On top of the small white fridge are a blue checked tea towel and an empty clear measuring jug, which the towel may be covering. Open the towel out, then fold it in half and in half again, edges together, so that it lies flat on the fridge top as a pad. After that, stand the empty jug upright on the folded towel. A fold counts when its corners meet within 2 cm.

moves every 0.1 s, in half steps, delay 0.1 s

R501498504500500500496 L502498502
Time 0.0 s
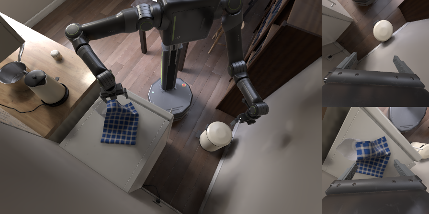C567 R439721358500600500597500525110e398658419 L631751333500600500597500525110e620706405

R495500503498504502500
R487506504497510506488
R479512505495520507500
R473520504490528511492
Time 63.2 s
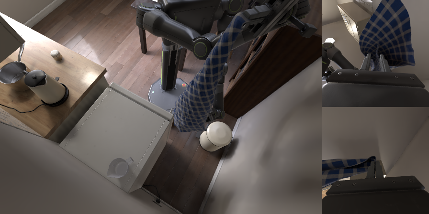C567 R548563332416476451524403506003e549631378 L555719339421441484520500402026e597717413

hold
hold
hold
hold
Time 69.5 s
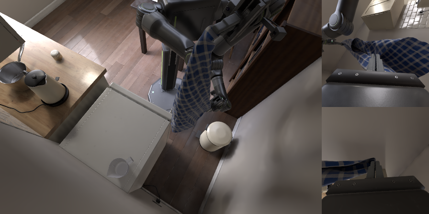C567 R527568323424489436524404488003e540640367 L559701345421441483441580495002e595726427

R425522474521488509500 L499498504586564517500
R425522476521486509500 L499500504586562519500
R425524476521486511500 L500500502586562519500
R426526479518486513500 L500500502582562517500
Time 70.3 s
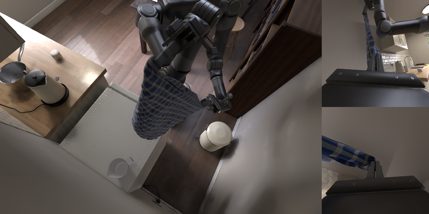C567 R495582311440499420546418466003e511652353 L559700345421442482468515594002e595727428

R432540481519486521500 L525488506505496491500
R432544481521488521500 L532482505505498493500
R434546482521488521500 L536474504505500493500
R434546482519488521500 L538466500505500493500
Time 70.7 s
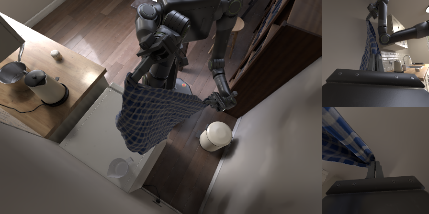C567 R481592306449504414562432460003e489659350 L565695345418447480468514594002e600727430

R432546481519488521500 L535460497503500492500
R432546483521488519500 L529456496503500494500
R429544485522490517500 L521452493503500494500
R429544487524490516500 L516446488505500493500
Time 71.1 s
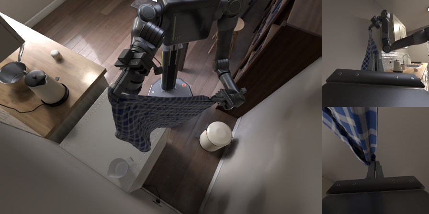C567 R467603302456511411574449457003e462664353 L570685344415451479470512594002e606725427

R429544487526490516500 L515438484505500493500
R429544489528492514500 L517436482503500492500
R428544493530492515500 L517440478503500492500
R428542495532492515500 L514444476503500492500
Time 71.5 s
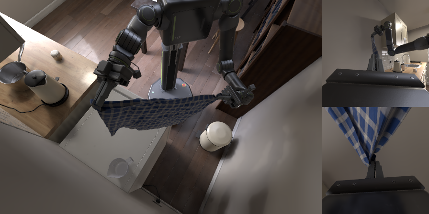C567 R454613300461524411582465454003e444662360 L571673340413456478471511595002e610722422

R426542497532492513500 L503452470505500493500
R423544498533490511500 L491458464505500493500
R421544502531490511500 L478462458503500492500
R421544502529490509500 L473468453504498490500
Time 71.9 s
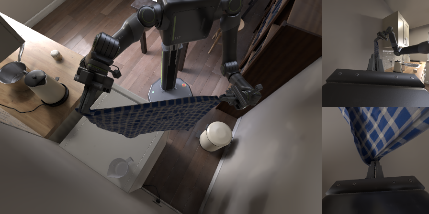C567 R439623299466542416589485456003e425657373 L569663332411460478472509596002e613715412

R423544502529490509500 L467476450506496489500
R422544504529490507500 L464484448505496491500
R422544504527492506500 L462492448505494491500
R422544506525494508500 L458496447504490490500
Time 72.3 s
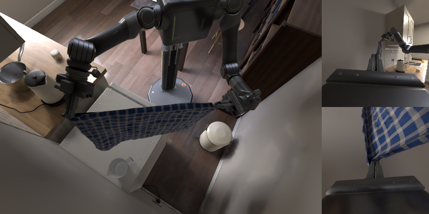C567 R422635299472561426593500464003e412650388 L558657318409468475471507596002e606704400

R422546508523494510500 L456498445503488492500
R422546510523496510500 L454500444505488493500
R421544512522498512500 L450500446505488493500
R421546514520498513500 L449502448505486493500
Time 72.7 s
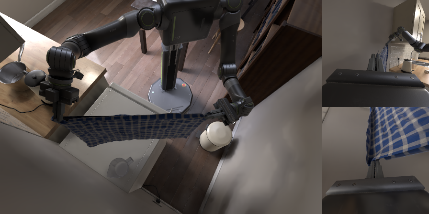C567 R407645300473572436595511471003e408648393 L545657305410472467465505593002e598696393

R420546518518498515500 L447504449505488493500
R420546522516498515500 L445506451503490492500
R426542521512498512500 L448508458503490492500
R432538520509500509500 L453510462503492494500
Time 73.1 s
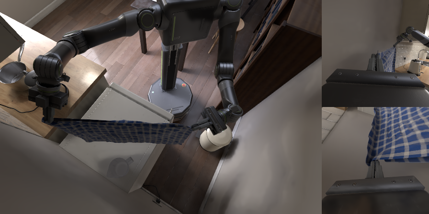C567 R394654302470576443595520477003e406647398 L533658295411477461460503591002e592689389

R442530519505500507500 L464510470503492496500
R453524519503500507500 L475508476502494498500
R463518517 L486506484502496498500
R474510514 L496504489502496498500
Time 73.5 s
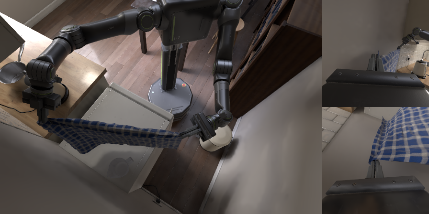C567 R384660304470577444595523480003e403645403 L522660288412478458457501590002e585679385

R482506511 L505502495
hold
hold
hold
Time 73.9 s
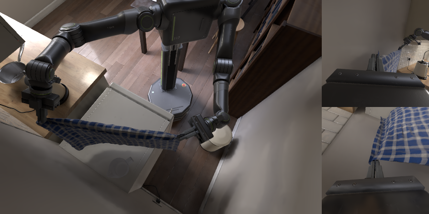C567 R383661305470577444595523480003e403644405 L521661287412479458457499590002e584674383

hold
L514498504
hold
hold
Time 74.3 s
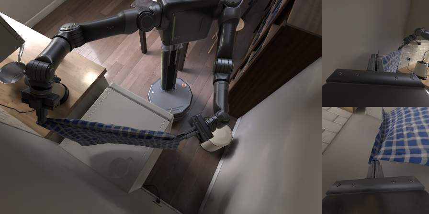C567 R383661305470577444595523480003e402644405 L521661287412479458457499590002e584674383

hold
hold
hold
hold
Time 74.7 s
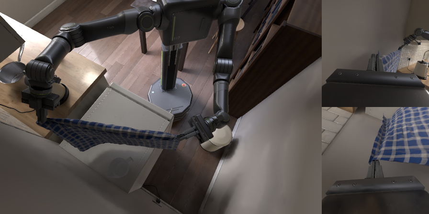C567 R383661305470577444595523480003e402644405 L521661287412479458457499590002e584674383

hold
hold
hold
hold
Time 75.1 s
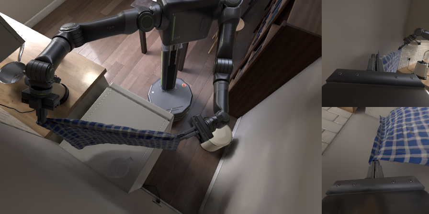C567 R383661305470577444595523480003e402644405 L521661287412479458457499590002e584674383

hold
hold
hold
hold
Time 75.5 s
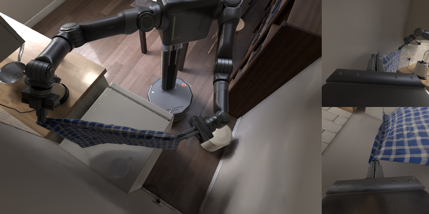C567 R383661305470577444595523480003e402644405 L521661287412479458457499590002e584674383

hold
hold
hold
hold
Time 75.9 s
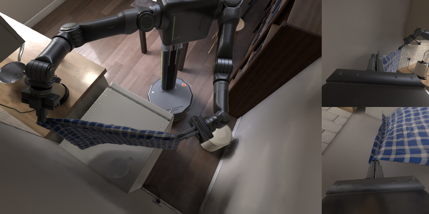C567 R383661305470577444595523480003e402644405 L521661287412479458457499590002e584674383

hold
hold
hold
hold
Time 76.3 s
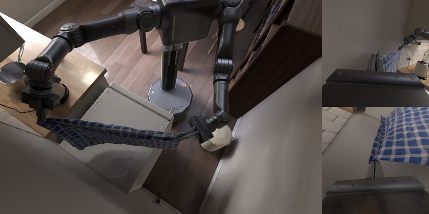C567 R383661305470577444595523480003e402644405 L521661287412479458457499590002e584674383

hold
hold
hold
hold
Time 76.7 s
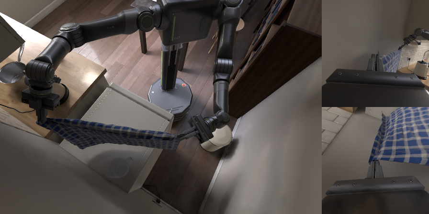C567 R383661305470577444595523480003e402644405 L521661287412479458457499590002e584674383

hold
hold
hold
R495512519512504502500 L516510515498502498500
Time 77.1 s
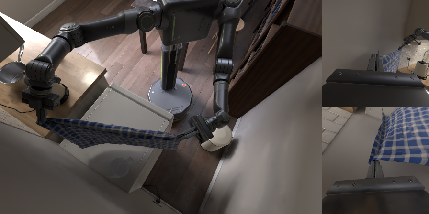C567 R383661305470577444595523480003e402644405 L521661287412479458457499590002e584674383

R501522533524506500500 L518522529499508494500
R503528543528508500500 L520528540499510492500
R506528552530508503500 L521530546497510491500
R509530560532508505500 L522530556495510493500
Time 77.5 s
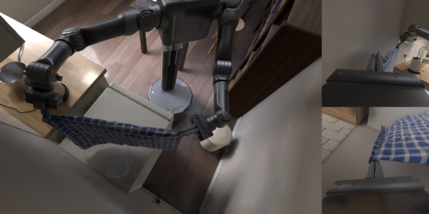C567 R385667312469587461595526482003e404647402 L522667294408483464464501593002e586683386

R508530566532508505500 L521528562495512495500
R505530570530508503500 L518530566495512495500
R503532571530508501500 L516532567495512495500
R503538573530508501500 L518536570494514497500
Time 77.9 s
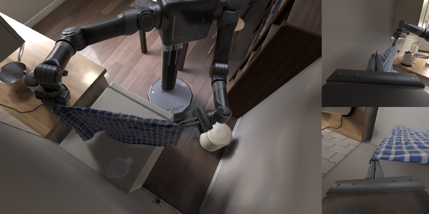C567 R388674325468593483594530485003e403647404 L524674307405485473472505596002e586696394

R503542575530508501500 L518542570494514497500
R505550576528506500500 L518550570494514499500
R505560576528506500500 L519558572492514499500
R502566577528506500500 L519568572486514496500
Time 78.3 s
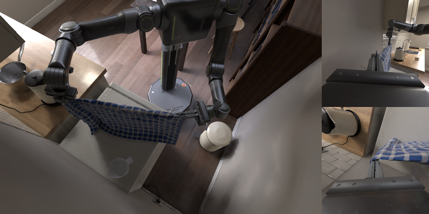C567 R390685340469595505594532488003e401645410 L527685322403484484482509598002e585707403

R505574576528506500500 L518576570480514497500
R505582576527506498500 L518582570476516496500
R503586575525506496500 L520588570474516496500
R503588575521506493500 L520590570474516498500
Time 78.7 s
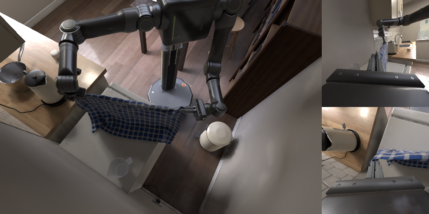C567 R393703354473593525595530491003e399648414 L529703336401484497493524597002e585715412

R503588573517506493500 L518590568476518500500
R503588573513504492500 L518588568476518500500
R505586572509504491500 L520588568476516500500
R505582574503502492500 L520584568476514500500
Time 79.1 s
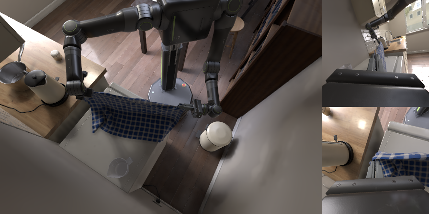C567 R395722369482592535597523491003e398654421 L531722351402484512505540592002e586719417

R503578573499502496500 L520580570475514502500
R503574573494502499500 L518578570475514502500
R503572573490500498500 L518574570475510504500
R503568571486498498500 L518572568475508504500
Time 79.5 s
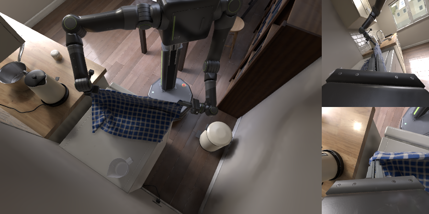C567 R397739384486594532598518490003e396650429 L533739366404484524512555583002e587722421

R503566569484500500500 L518568568475506504500
R502562567484500500500 L519564564475504504500
R500556563486500498500 L517558557477502507500
R500546555492500501500 L514548551477500507500
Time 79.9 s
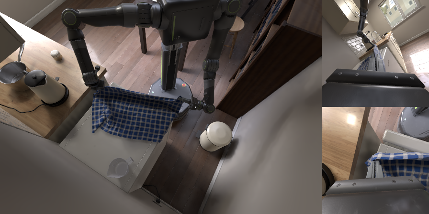C567 R399752396488597522598515489003e395648435 L535752378406485529512567573002e588725425

R499538546494500501500 L514540543475498506500
R499528534 L511530532475496506500
R496518526 L511520522479496505500
R494510515499500504500 L510510512485498504500
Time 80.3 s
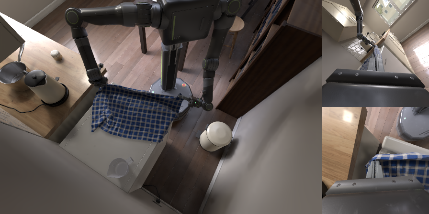C567 R400759404490598518598513488003e395653444 L536760386406485530507579561002e589727429

hold
hold
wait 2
R493498505
R493490505e502496502 L506490501e503490496
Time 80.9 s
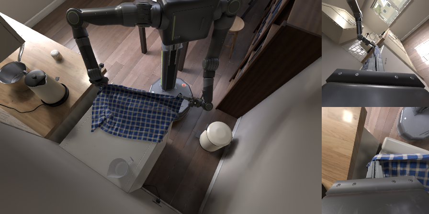C567 R400760405489598518598513488003e395655446 L536760387406485531506581558002e589727430

R491474505e502482502 L506476499e503474496
R491460505e500464500 L506460501e502464500
R491450505e499448494 L508450501e499462508
R493452505e499452494 L508452501e501462504
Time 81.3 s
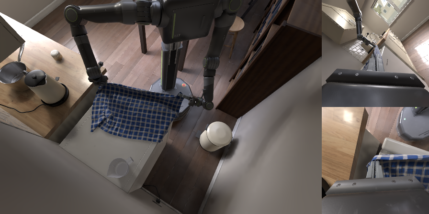C567 R400754405489598518598513488003e395645444 L536754387406485531506581559002e588721431

R493458505e500462500 L506458501e502460498
R491462505e501470504 L506460501e503460496
R491462505e501470504 L506460501e503458496
R491464505e501478508 L506464501e505458493
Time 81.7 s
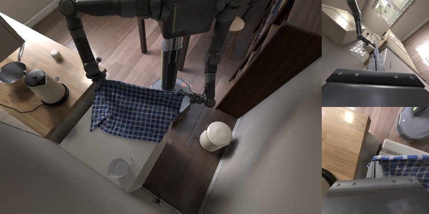C567 R400744405489598518598513488003e395636444 L536744387406485531506581559002e588712431

R493476505e503496517 L508476501e508458485
hold
hold
hold
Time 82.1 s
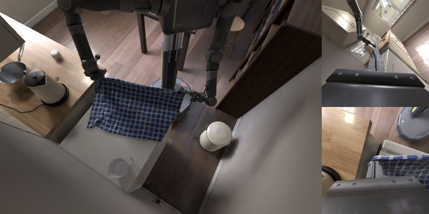C567 R401740405489598518598513488003e395635446 L536740387406485531506581558002e589707430

R491498505
hold
hold
hold
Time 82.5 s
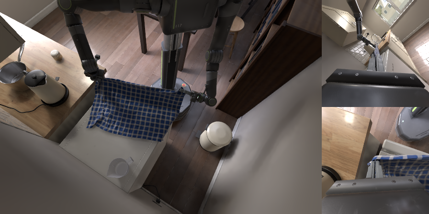C567 R400740405489598518598513488003e395635446 L536740387406485531506581558002e589707430

R499486496503500505500 L507488495504494503500
R507472483507498507500 L510474489510492504500
R509458469509498507500 L515458484516492502500
R508448459511496506500 L518448476518494501500
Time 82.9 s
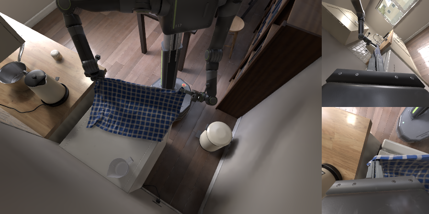C567 R402737402487597521598515490003e395634443 L537737385405482527503577563002e589708432

R506436450514496504500 L518436472521498497500
R505428444516496504500 L517428470521502495500
R501424439516496504500 L513424470519506495500
R499424441514496502500 L511422471519510493500
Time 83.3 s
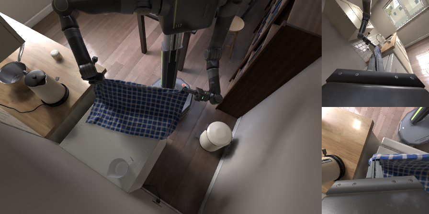C567 R405722390484594531598518495003e395630433 L540723379405481524505566575002e588709435

R495424441510496500500 L504422472520512489500
R489424442507498497500 L498422471518512487500
R485424441503498492500 L494420471517510484500
R485424441500498490500 L492420472517508482500
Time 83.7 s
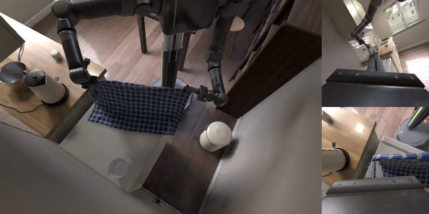C567 R403704374487592537599514500003e397630422 L539704371406487530520551584002e587706427

R485424443496498487500 L490420474517504480500
R485424443492498487500 L490420476515502480500
R484424445488496488500 L487420478515502482500
R482424447485496490500 L485422477517500482500
